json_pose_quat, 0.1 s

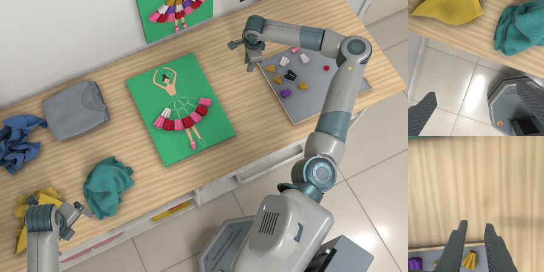R 508 -571 884, 0 0 -100, 74 -67 0, 28. L 560 322 1104, 0 0 -100, 0 -100 0, 128. Base. Camera 118 228 2479, 21 -27 -94, -81 -59 -1
{"right": {"position": [0.508, -0.571, 0.884], "rotation": [0.001, -0.914, -0.406, -0.001], "gripper": 0.028}, "left": {"position": [0.560, 0.322, 1.104], "rotation": [0.000, 1.000, 0.000, -0.001], "gripper": 0.128}, "base": [0.000, 0.000, 0.000]}

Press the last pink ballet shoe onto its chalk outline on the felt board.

{"right": {"position": [0.472, -0.645, 0.882], "rotation": [-0.001, -0.882, -0.470, 0.002]}}
